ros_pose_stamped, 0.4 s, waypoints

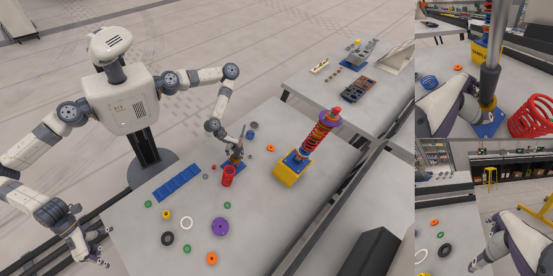R 595 -272 196, 20 57 -80, 94 -34 0, 72, tips 15 -12 123, 15 106 124, 6 43 74, -10 40 66, -21 39 60. L 477 393 96, 61 -20 -77, -31 -95 0, 35, tips 16 -13 124, 15 -82 126, 6 -43 72, -10 -40 64, -21 -39 57. Base. Camera 852 -34 987, -51 32 -80, 51 86 3
right_pose: {position: {x: 0.5946, y: -0.2717, z: 0.1955}, orientation: {x: -0.775, y: -0.545, z: -0.260, w: 0.183}}
right_gripper: {position: 0.0718}
right_thumb: {thumb_x: 0.0151, thumb_y: -0.0123, thumb_z: 0.1230}
right_index: {index_x: 0.0154, index_y: 0.1056, index_z: 0.1238}
right_middle: {middle_x: 0.0059, middle_y: 0.0434, middle_z: 0.0744}
right_ring: {ring_x: -0.0098, ring_y: 0.0403, ring_z: 0.0659}
right_little: {little_x: -0.0214, little_y: 0.0392, little_z: 0.0599}
left_pose: {position: {x: 0.4770, y: 0.3932, z: 0.0963}, orientation: {x: 0.928, y: -0.148, z: 0.338, w: 0.052}}
left_gripper: {position: 0.0347}
left_thumb: {thumb_x: 0.0157, thumb_y: -0.0129, thumb_z: 0.1245}
left_index: {index_x: 0.0154, index_y: -0.0818, index_z: 0.1256}
left_middle: {middle_x: 0.0063, middle_y: -0.0434, middle_z: 0.0719}
left_ring: {ring_x: -0.0097, ring_y: -0.0403, ring_z: 0.0641}
left_little: {little_x: -0.0213, little_y: -0.0393, little_z: 0.0573}
base: {forward: 0.0000, left: 0.0000, turn_left: 0.000}

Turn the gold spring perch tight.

right_pose: {position: {x: 0.5944, y: -0.2717, z: 0.1956}, orientation: {x: -0.775, y: -0.545, z: -0.260, w: 0.183}}
right_gripper: {position: 0.0719}
right_thumb: {thumb_x: 0.0149, thumb_y: -0.0120, thumb_z: 0.1231}
right_index: {index_x: 0.0156, index_y: 0.1057, index_z: 0.1242}
right_middle: {middle_x: 0.0061, middle_y: 0.0437, middle_z: 0.0739}
right_ring: {ring_x: -0.0099, ring_y: 0.0403, ring_z: 0.0658}
right_little: {little_x: -0.0212, little_y: 0.0392, little_z: 0.0598}
left_pose: {position: {x: 0.4774, y: 0.3947, z: 0.0952}, orientation: {x: 0.855, y: -0.391, z: 0.311, w: 0.140}}
left_gripper: {position: 0.0197}
left_thumb: {thumb_x: 0.0156, thumb_y: -0.0275, thumb_z: 0.1225}
left_index: {index_x: 0.0164, index_y: -0.0666, index_z: 0.1236}
left_middle: {middle_x: 0.0063, middle_y: -0.0434, middle_z: 0.0680}
left_ring: {ring_x: -0.0097, ring_y: -0.0402, ring_z: 0.0603}
left_little: {little_x: -0.0204, little_y: -0.0399, little_z: 0.0538}
